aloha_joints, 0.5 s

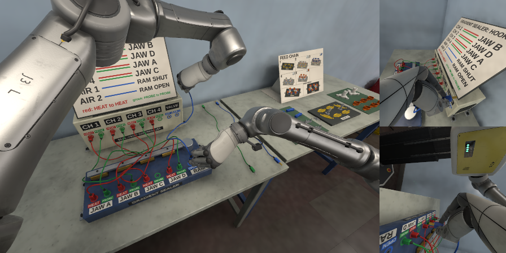R joints 46 55 -42 132 115 -53 -99, 449 -16 174, 30 73 -62, -89 45 10, 1, tips 17 38 134, 17 62 136, 7 49 68, -11 47 60. L joints 116 18 -105 56 -90 99 3, 725 9 292, 66 9 -74, 36 -91 21, 0, tips 17 -40 133, 17 -62 135, 7 -49 68, -11 -47 60. Torso joints 741. Base. Head 0 41. Camera 141 -3 587, 75 0 -66, 0 -100 0
[2.020, 0.308, -1.832, 0.984, -1.571, 1.732, 0.046, 0.00, 0.017, -0.040, 0.133, 0.017, -0.062, 0.135, 0.007, -0.049, 0.068, -0.011, -0.047, 0.060, 0.811, 0.958, -0.727, 2.311, 2.011, -0.928, -1.728, 0.01, 0.017, 0.038, 0.134, 0.017, 0.062, 0.136, 0.007, 0.049, 0.068, -0.011, 0.047, 0.060, 0.741, 0.000, 0.000, 0.000, -0.001, 0.721]

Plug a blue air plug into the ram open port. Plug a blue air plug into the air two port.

[1.862, 0.267, -1.883, 1.009, -1.614, 1.647, 0.148, 0.00, 0.022, -0.077, 0.114, 0.025, -0.025, 0.113, 0.007, -0.049, 0.068, -0.011, -0.047, 0.060, 0.695, 0.936, -0.755, 2.243, 1.940, -0.905, -1.966, 0.00, 0.025, 0.058, 0.127, 0.020, 0.043, 0.129, 0.007, 0.049, 0.068, -0.011, 0.047, 0.060, 0.741, 0.000, 0.000, 0.000, -0.002, 0.721]
